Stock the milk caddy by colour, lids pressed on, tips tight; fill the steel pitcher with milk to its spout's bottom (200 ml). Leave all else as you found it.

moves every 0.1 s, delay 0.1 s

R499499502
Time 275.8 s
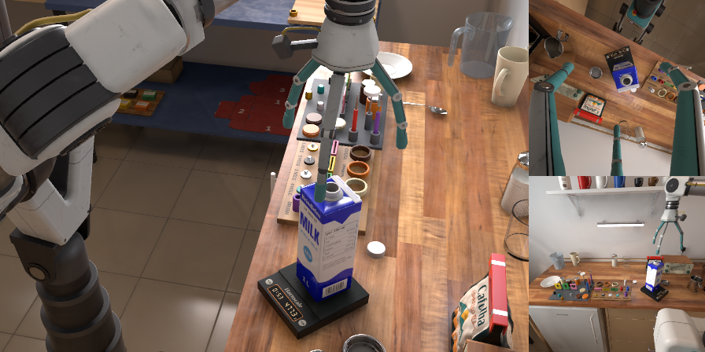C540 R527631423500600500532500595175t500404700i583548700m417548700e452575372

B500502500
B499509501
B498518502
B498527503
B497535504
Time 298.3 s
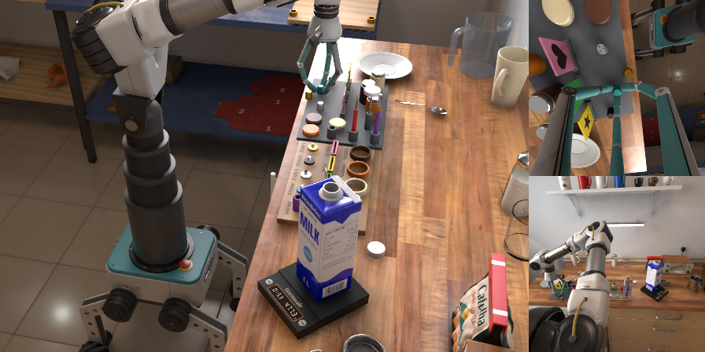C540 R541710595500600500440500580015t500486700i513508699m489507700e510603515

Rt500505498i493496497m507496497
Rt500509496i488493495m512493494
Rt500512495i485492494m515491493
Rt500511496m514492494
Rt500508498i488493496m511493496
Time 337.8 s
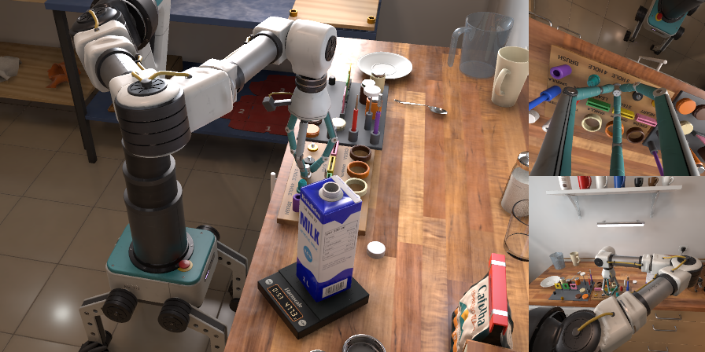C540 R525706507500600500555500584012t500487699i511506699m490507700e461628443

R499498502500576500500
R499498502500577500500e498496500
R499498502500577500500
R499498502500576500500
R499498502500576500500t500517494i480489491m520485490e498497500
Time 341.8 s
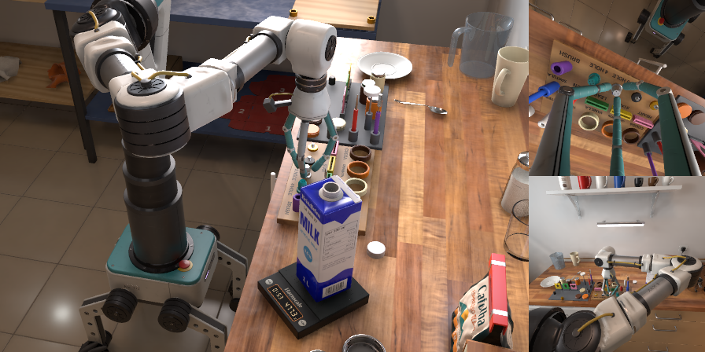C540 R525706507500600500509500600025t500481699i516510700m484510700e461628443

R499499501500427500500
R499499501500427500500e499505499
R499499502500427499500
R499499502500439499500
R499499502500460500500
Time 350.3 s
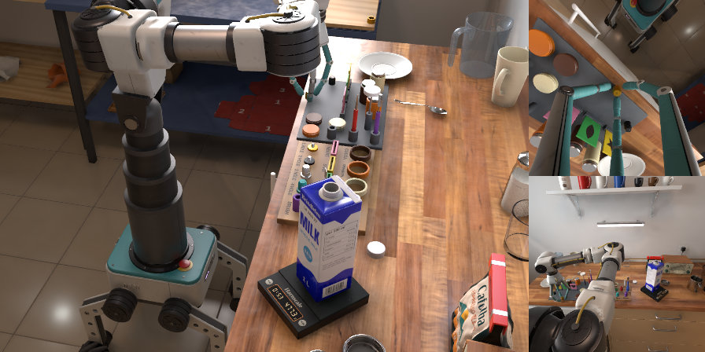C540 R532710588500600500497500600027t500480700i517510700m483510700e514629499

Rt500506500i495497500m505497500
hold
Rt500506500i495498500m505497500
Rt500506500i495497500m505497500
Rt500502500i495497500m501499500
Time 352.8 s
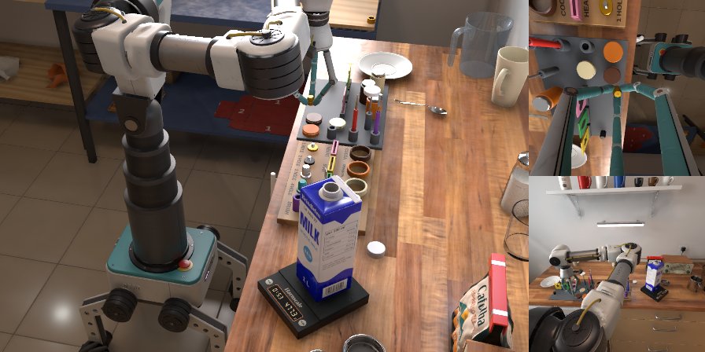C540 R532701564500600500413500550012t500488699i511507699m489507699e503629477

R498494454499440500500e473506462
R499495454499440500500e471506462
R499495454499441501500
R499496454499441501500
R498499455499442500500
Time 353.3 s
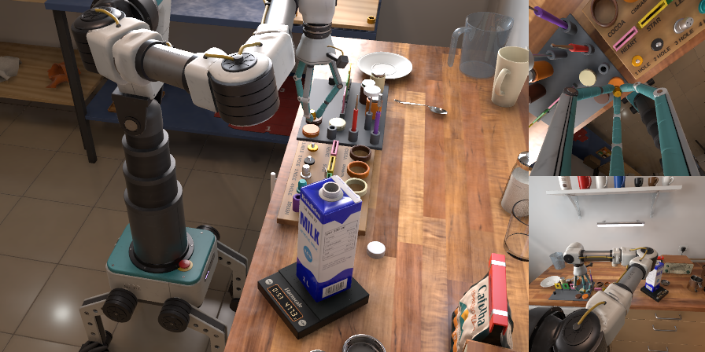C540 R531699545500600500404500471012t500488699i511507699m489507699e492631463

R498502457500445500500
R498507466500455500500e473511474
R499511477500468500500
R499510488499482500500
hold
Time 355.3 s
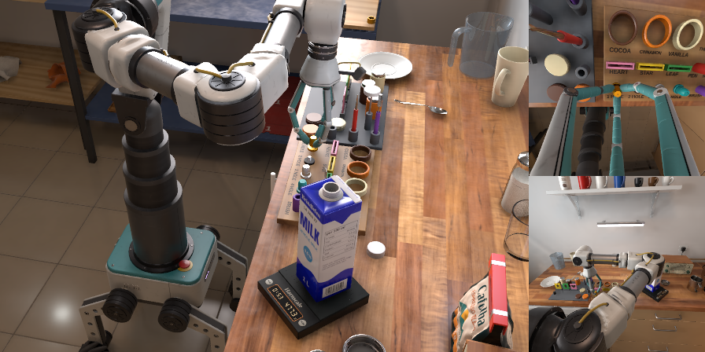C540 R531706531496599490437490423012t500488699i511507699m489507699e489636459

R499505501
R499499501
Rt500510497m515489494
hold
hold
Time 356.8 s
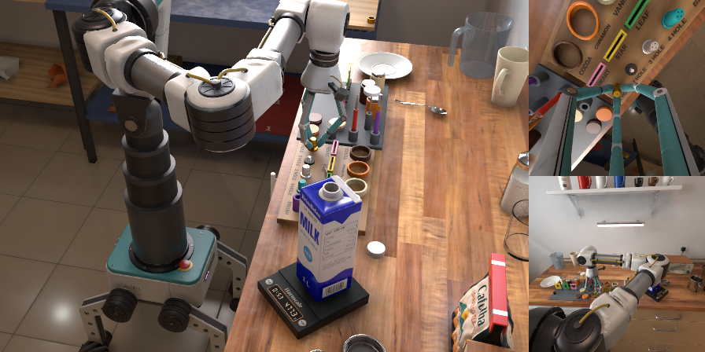C540 R531707531496600500406496533012t500488699i510507699m489507699e483635455

R498499501499578496500e492497494
R498499501499578498500
R499498501499578499500i487491494
R499498502499578500500e498496498
R499498502500578500500
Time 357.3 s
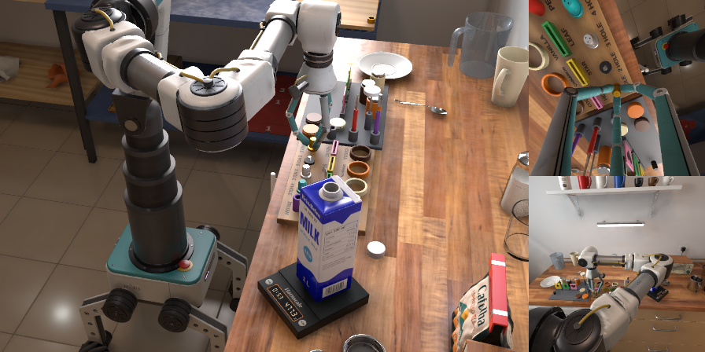C540 R531707531500600500483500599012t500488699i511506699m489507699e482634454

R499498502500578500500
R499498501500578500500e498494500
R499499502500578500500
R499498502500578500500
R499498502500578500500
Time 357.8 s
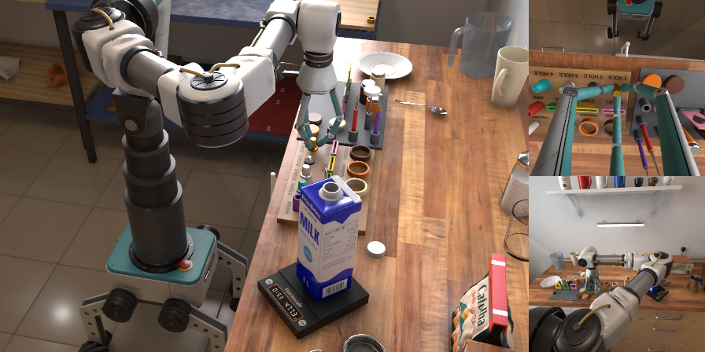C540 R531707531500600500578500562012t500488699i511506699m489507699e482632454

R499498502500577500500e498494499
R499498502500577500500
R499498502500578500500
R499498502500578500500
R500498501500578500500e497495498
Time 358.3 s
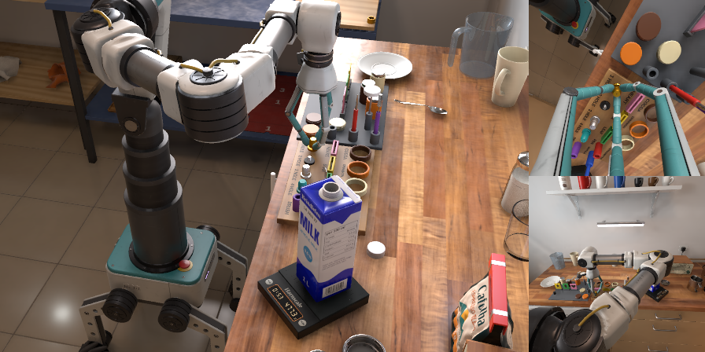C540 R531707531500600500592500462012t500488699i511506699m489507699e482630454

R500498501500578500500t500512496m514489494
R500498501500578500500
R500498502500574500500
R500498502500554500500
R499498502500532500500
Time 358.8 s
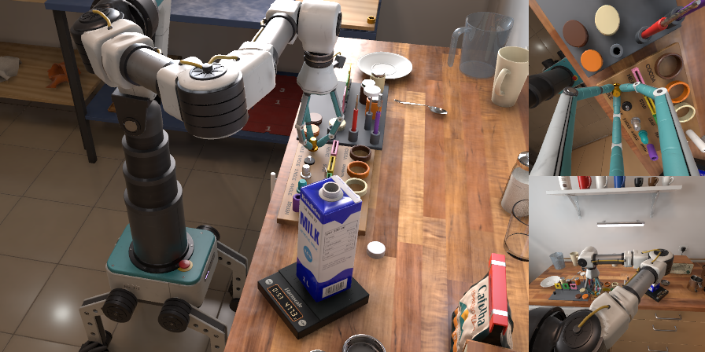C540 R531707531500600500517500402012t500488699i511506699m489506699e482629455

Re497497498
hold
hold
hold
hold
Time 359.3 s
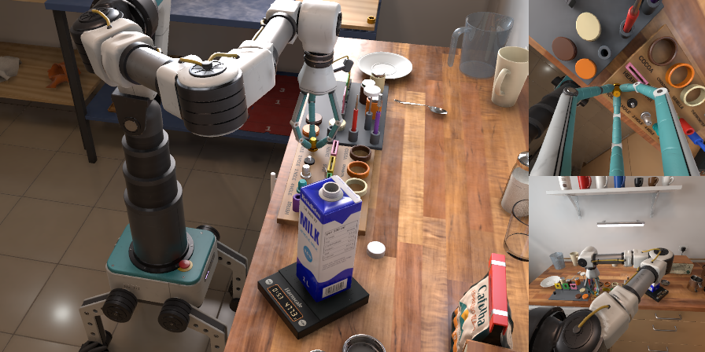C540 R531707531500600500505500400012t500488699i511506699m489507699e482628455

R500498502500498500500t500506498i493496498m507494497
R500498502500496500500t500501500i500500501m500500501
R500498502500494500500t500499500i501500500m499500500
R499498501500490499500t500498500i502500500m499500500
R499499501500475499500t500498500i502500499m499500499
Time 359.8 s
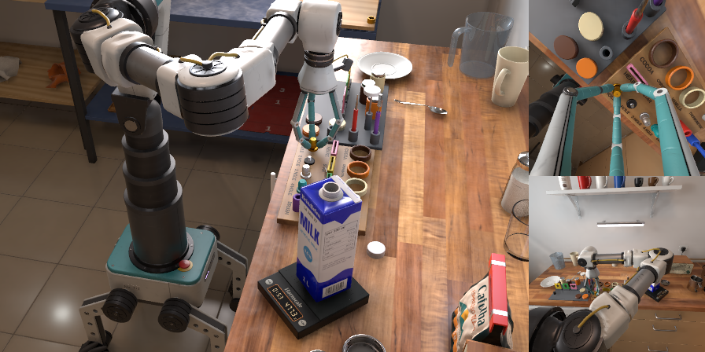C540 R531707532500600500511500401016t500486700i512508699m487508700e482628455

R499499501500459500500t500497499i502501499m499501499
R499499501500442500500t500496500i502502500m497502499e498503498
R499499501500432500500t500497500i502501500m498502500
R498499501500427500500
R498498501500424500500t500499500
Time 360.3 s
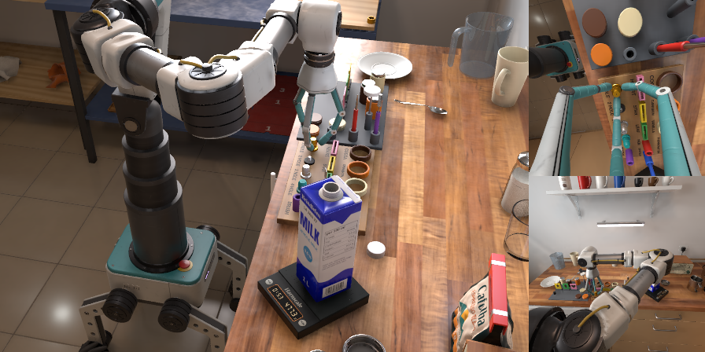C540 R531707532500600500575500434023t500482699i515509699m484510700e482629454

R499498501499424500500i501501500e499506498
R499498501500423500500
R499498501500423500500
R499499501500423500500e499505499
R500499501500423500500
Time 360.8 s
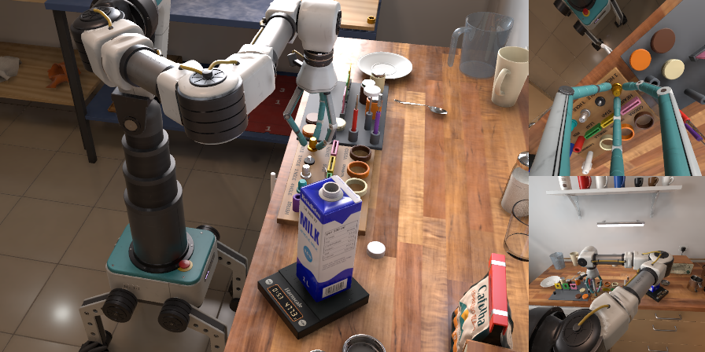C540 R531706531500600500595500532025t500481699i516510699m484510700e482632454

R500499501500423499500
R499499501500423499500e497504497
R499499501500423500500
R499499501499423500500
R499499502499423500500
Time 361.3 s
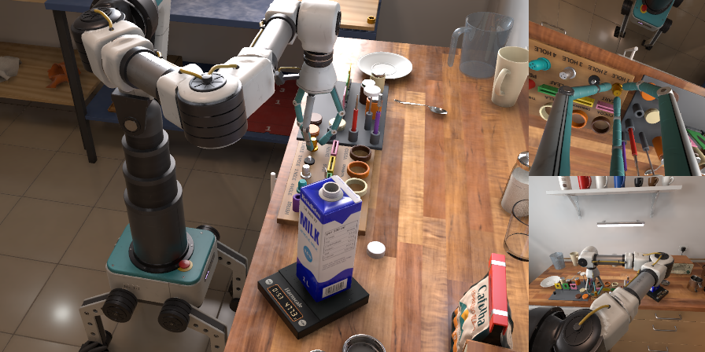C540 R531706531500600500519500598025t500481699i516510699m484510700e482633454

R499499502500423500500e499504499
R499499501500423500500
R500498501500423500500
R500499501500423499500
R499499501500423500500e499504499
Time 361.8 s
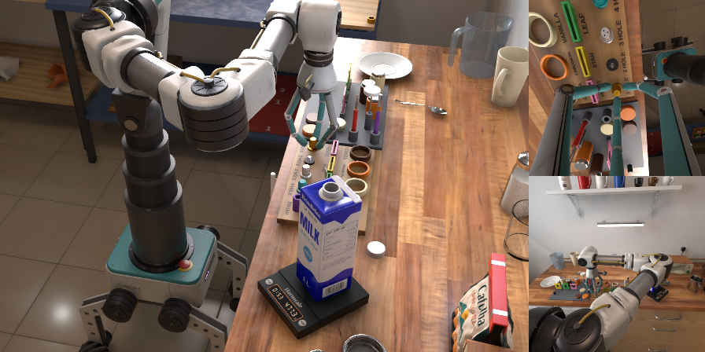C540 R531706531500600500424500565025t500481699i516510699m484510700e482635454

R499499501500427500500
R499499501500447500500
R499499502500469500500
R499499501
hold
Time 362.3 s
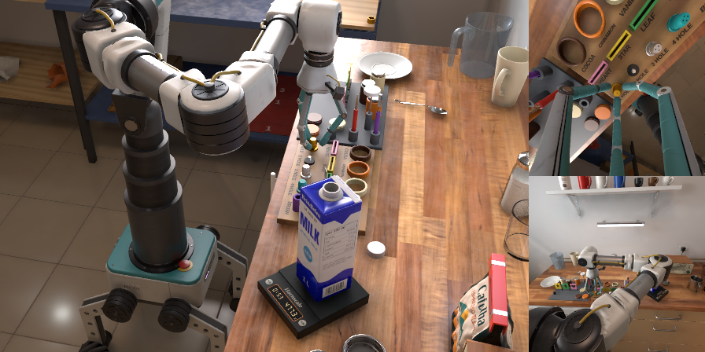C540 R531706531500600500400500503025t500481699i516510699m484510700e482636454

hold
hold
hold
R499499501500502499500t500505500i497498501m504497500
R499499502500507499500
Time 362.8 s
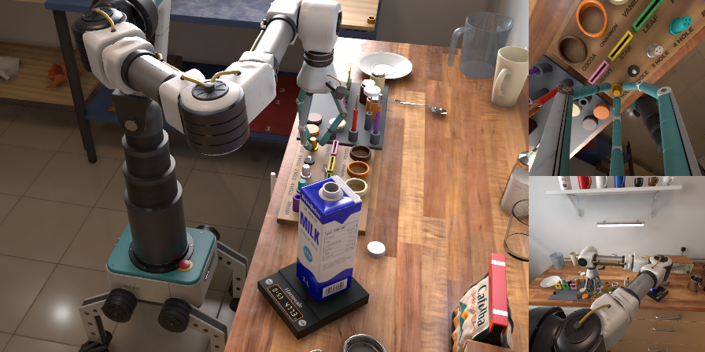C540 R531706531500600500400500502023t500482699i516509699m484509700e482636454

R499499502500525500500t500505500i496498500m504497500
R499499502500546500500t500505500i495497500m505497500e499497500
R499499501500563500500t500501500i495497500
R499499501500572500500t500502499i498499499m502499499
R499499501500575500500t500508497i490495495m509494496e498497499
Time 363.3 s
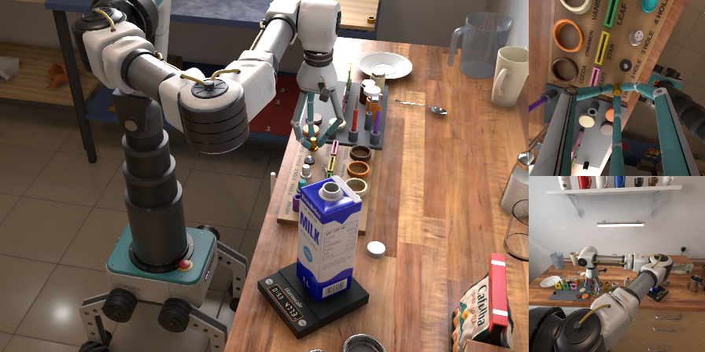C540 R531706531500600500418500557015t500486700i513507701m488507700e482635454

R500499501500577500500t500515495i483491492m517490492
R499499501500578500500t500517493i478489490m521487490e498493500
R499498502500578500500t500516494i479489491m520486490
R499498502500578500500
R499498502500578500500
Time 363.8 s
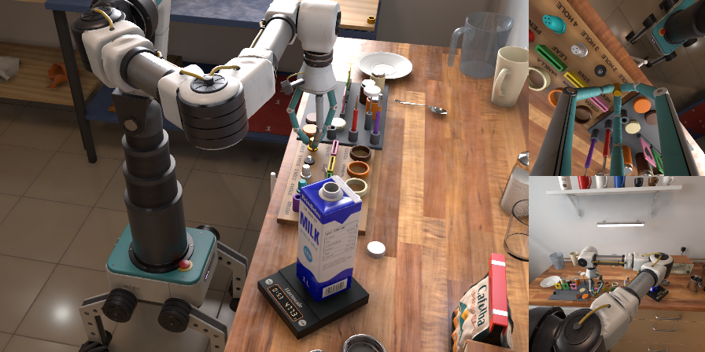C540 R531707531500600500510500600012t500488699i511506699m490507699e482633454

R499498502500578500500i479490491e499496500
R499498502500578500500
R500498502500577500500
R500498502500577500500e497494498
R500498501500578500500
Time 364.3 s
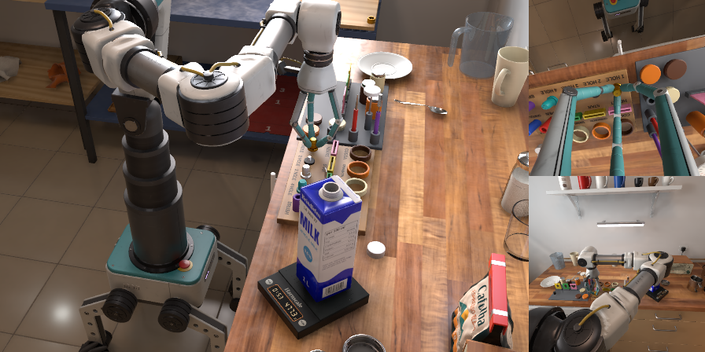C540 R531707531500600500592500540012t500488699i511507699m489507699e482632454

R500498501500578499500
R500498501500578499500
R500498501500578499500e497495499
R500498501500578500500
R500498501500578500500
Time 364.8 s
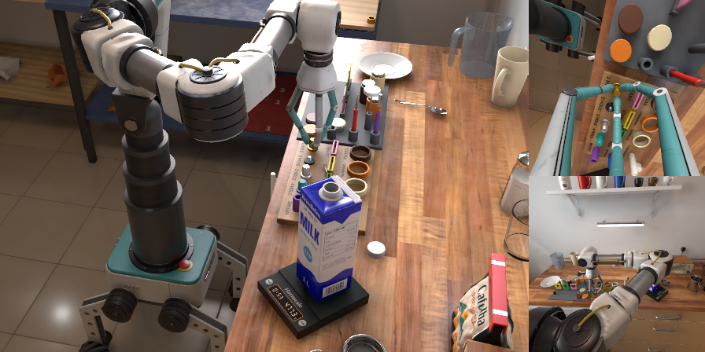C540 R531707531500600500579500439012t500488699i511506699m489507699e482629455

R500498501500578500500
R499498501500574500500i479490491m520485490e497494499
R499498501500554500500
R499498501500531500500
Rt500513496i482491493m517487492
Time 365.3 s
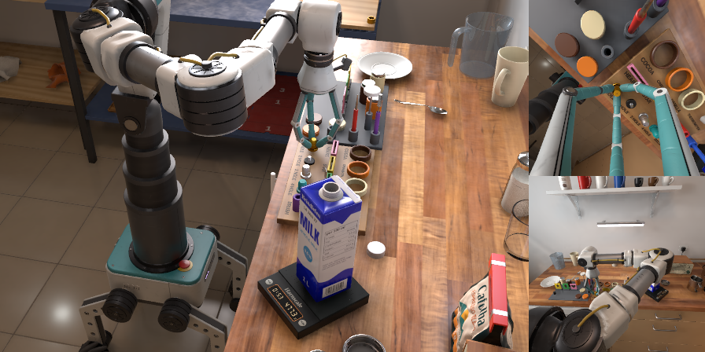C540 R531707531500600500505500400012t500488699i511507699m489507699e482628455

Rt500510497i485493494m513489494
Rm514489494
hold
Rt500505498i493497497m507495497
R499498501500498499500t500501500i500499500m501500500
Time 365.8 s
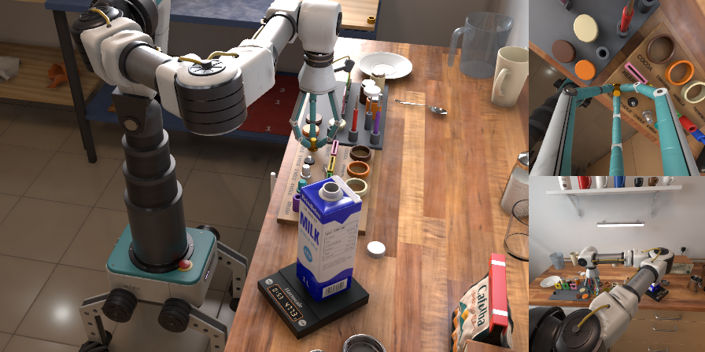C540 R531707531500600500501500400013t500487699i511507699m489506699e481627455

R499498501500495499500t500499500i501500500m499500500
R499498501500493500500t500499500i501501500m499501500
R499498502499483500500t500498500i501501500m499501500
R499499502499466500500t500498500i502502500m498501500
R499499502499447500500t500497500i503502500m498501500
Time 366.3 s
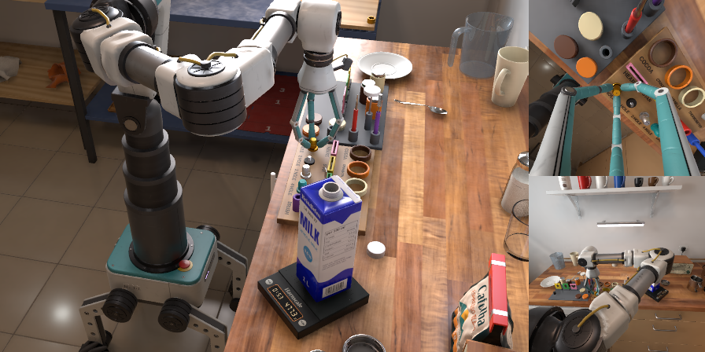C540 R531706531500600500518500402019t500484699i513508699m486508700e482628455

R499499501500433500500m498501500
R499499501500425500500e498507497
R499500501500422500500t500499500i501500500m499501500
R499499501500421500500e498503498
R499499501500420500500
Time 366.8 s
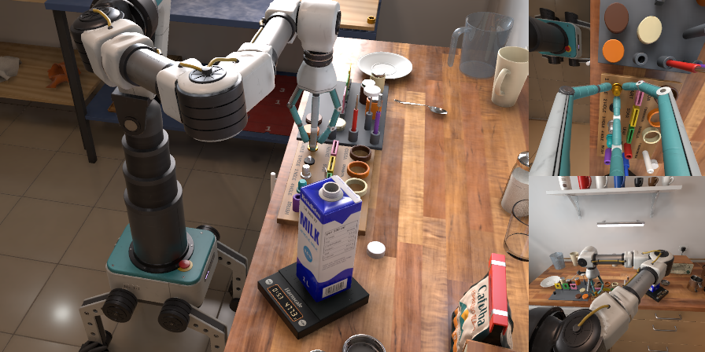C540 R531706531500600500592500460024t500481699i516510700m484509700e482630454

R500499501500420500500
R499499501500420500500
R500499501500420500500e500505500
R500499502500420500500
R499499502500419500500
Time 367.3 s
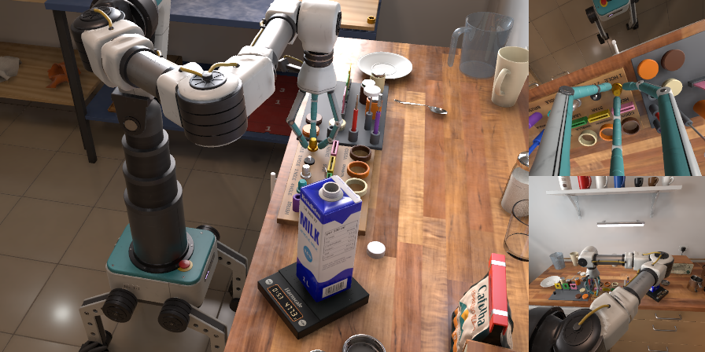C540 R531706531500600500577500563024t500481699i516510700m484509700e482632454

R499499502500419500500e499506498
R499499501500419499500
R499499501500420499500e497503497
R499499501499420499500
R499498501499420500500
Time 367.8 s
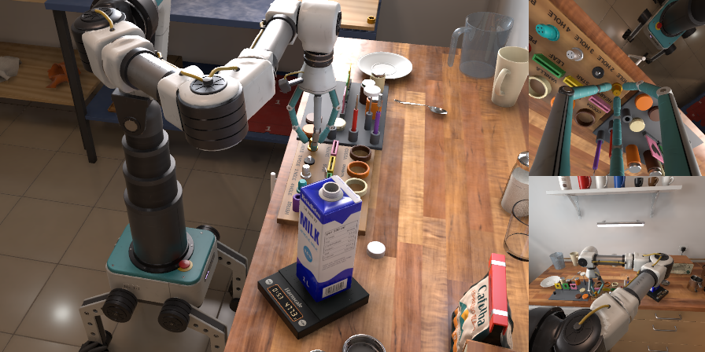C540 R531706531500600501478499598024t500481699i516510700m484509700e482634454

R499499501499420500500
R500499501500420500500e499506499
R499499501500433500500
R499499501500456500500
hold
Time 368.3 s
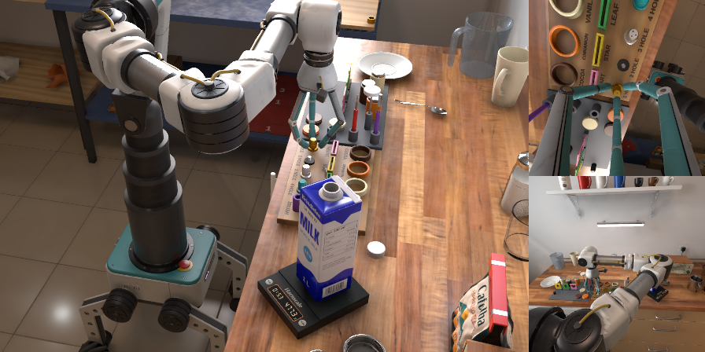C540 R531706531500600500407500537024t500481699i516510700m484509700e482636454

hold
hold
hold
R499498502500502500500t500503500i498498500m503498500
R499498502500507500500t500505500i496497500m505497500
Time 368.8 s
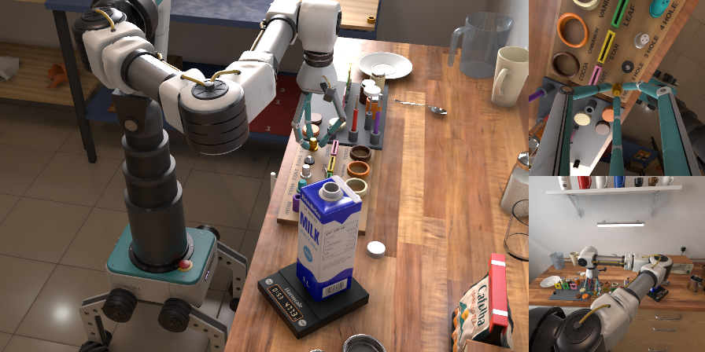C540 R531706531500600500405500531023t500482699i516509700m484509700e482636454

R499498501500525500500m505497500
R500499501500546500500t500505500i496498500m505497500e498497499
R500499501500564500500t500500499i495498500m501499499
R499499501500573500500t500503499i496498499m505497498
R499499501500577500500t500509497i488494495m512492495e496496497
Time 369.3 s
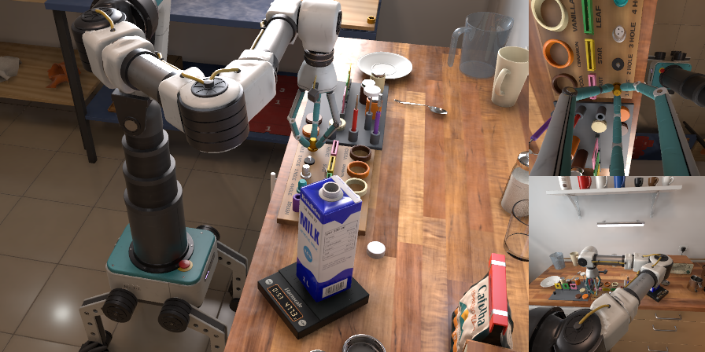C540 R531706531500600500439500579015t500485699i512506700m489508700e482635454

R499499501500578500500t500515495i481491492m519487492
R499499501499579500500t500517494i479489491m522486490
R499499502499579500500t500516494i479490491e498496498
R499499502500579500500m521485490
R499499502500579500500e497494498
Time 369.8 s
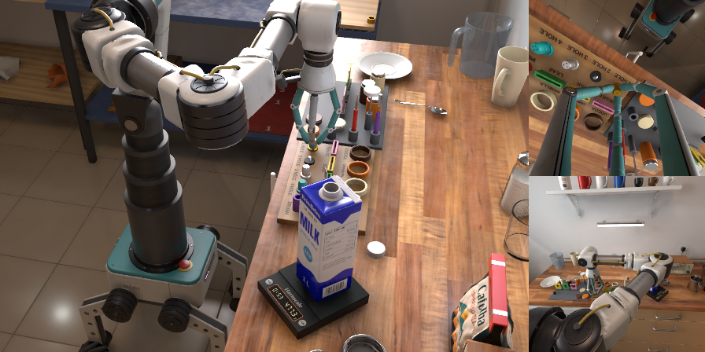C540 R531706531500600500540500592012t500487699i511505699m490507700e482633454

R499499501500579500500
R500499501500577500500
R500499501500566500500
R499498501500553500500
R499498501500543500500t500513496i482493493m517487492e497496498
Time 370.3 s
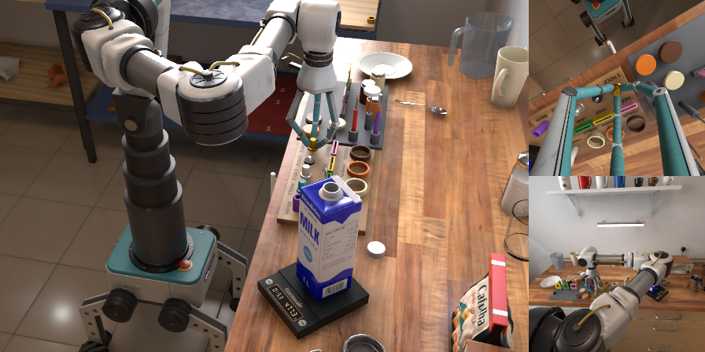C540 R531706531500600500598500518012t500488699i512505699m490508699e482632454

R499498502500539500500t500510497i484496494m513488494
R499499502500537500500i483496494m512487494
R499499502500537500500t500512496i481495493m514485493
R499499502500536500500t500514495i478494492m516483492
R499499501500535500500t500515494i476495490m517480490
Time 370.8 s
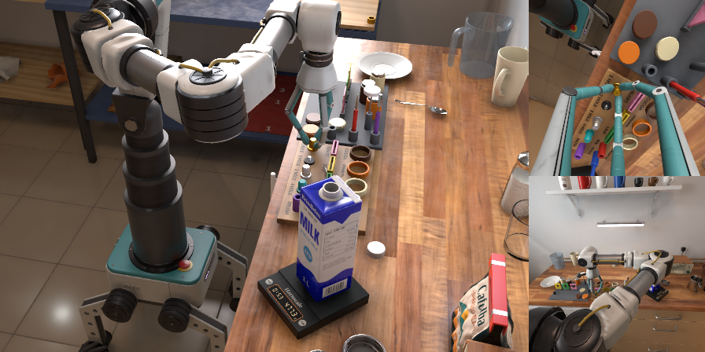C540 R531706531500600500594500467012t500487699i512503699m492509699e482630454

R499498501500529500500i476496491m516479490
R499498501500522500500i476497491m515478491
R500498501500516500500t500515495i475498491m515477490e498498499
R499499501500497500500
hold
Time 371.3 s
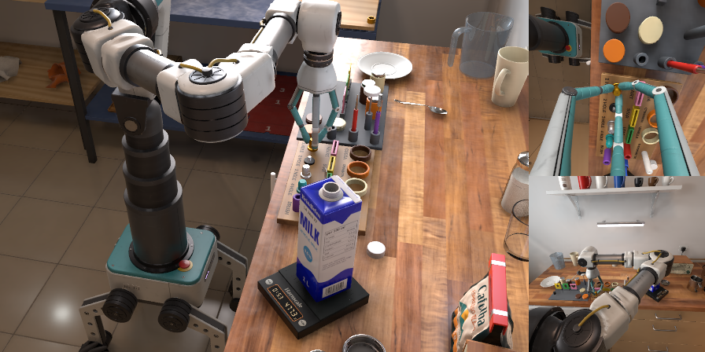C540 R531707531500600500582500442012t500488699i512503699m492510699e482630454

Ri475500491m514475490
hold
Ri474501491m514475490
R499499501500499500500t500510496i483497494m511483493
R499498501500494500500t500503499i495500498m503495498
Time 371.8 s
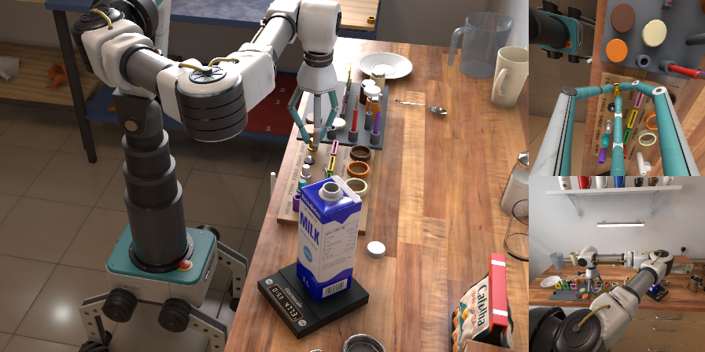C540 R531707531500600500586500449012t500487698i512503699m491509699e482630454

R499498501500490500500t500499500i501500500m499500500
R499498501500491500500t500499500i501501500m499501500
Rt500498500i501501500m498500500
Rt500498500i501501500m498501500
Rt500495500i504504500m494502500
